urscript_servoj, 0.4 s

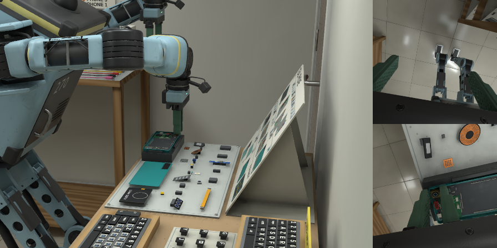R joints 127 19 -105 102 -84 77 82, 463 -44 904, 1 0 -100, -2 -100 0, 17. L joints 140 57 -77 131 122 -105 80, 329 231 1105, 0 0 -100, 0 -100 0, 110. Torso joints 400. Base. Camera 756 -1616 1405, -16 94 -29, 98 17 1
servoj([2.2187, 0.3395, -1.8329, 1.7864, -1.4577, 1.3379, 1.4304]) # right
rq_move(216) # right
servoj([2.4504, 0.9916, -1.3456, 2.2861, 2.1241, -1.8301, 1.3943]) # left
rq_move(0) # left
set_torso([0.400])
set_base([0.000, 0.000, 0.0000])

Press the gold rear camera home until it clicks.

servoj([2.2206, 0.3515, -1.8347, 1.8113, -1.4627, 1.3360, 1.4437]) # right
set_base([0.000, 0.000, 0.0003])
